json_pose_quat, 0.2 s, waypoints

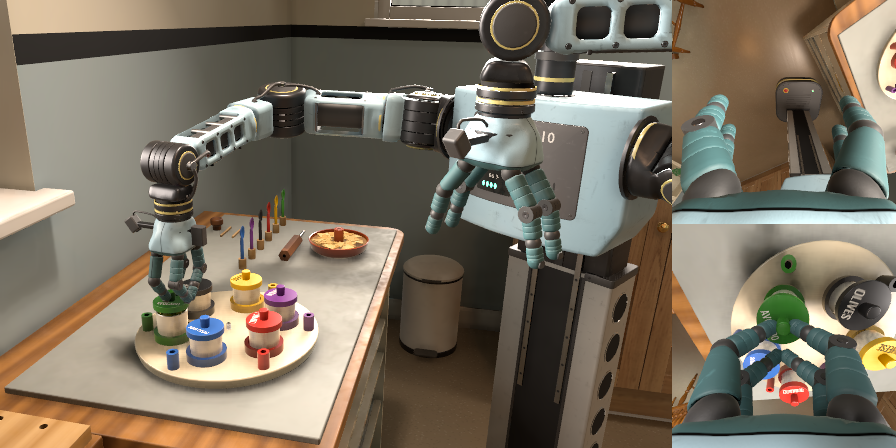R 535 -357 119, 0 0 -100, -87 -49 0, 9, tips 19 -13 130, 19 12 131, -19 2 128, -19 -8 129. L 411 140 335, 0 0 -100, 0 -100 0, 112, tips 19 66 131, 19 -66 131, -19 -66 131, -19 66 131. Base. Camera 964 482 561, -64 -69 -33, -74 67 2
{"right": {"position": [0.535, -0.357, 0.119], "rotation": [0.001, -0.862, 0.507, 0.002], "gripper": 0.009, "thumb": [0.019, -0.013, 0.130], "index": [0.019, 0.012, 0.131], "middle": [-0.019, 0.002, 0.128], "ring": [-0.019, -0.008, 0.129]}, "left": {"position": [0.411, 0.140, 0.335], "rotation": [0.001, -1.000, 0.000, 0.001], "gripper": 0.112, "thumb": [0.019, 0.066, 0.131], "index": [0.019, -0.066, 0.131], "middle": [-0.019, -0.066, 0.131], "ring": [-0.019, 0.066, 0.131]}, "base": [0.000, 0.000, 0.000]}

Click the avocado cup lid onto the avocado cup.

{"right": {"position": [0.534, -0.358, 0.110], "gripper": 0.000, "thumb": [0.019, 0.006, 0.121], "index": [0.019, -0.018, 0.113], "middle": [-0.019, -0.021, 0.112], "ring": [-0.019, 0.017, 0.113]}}
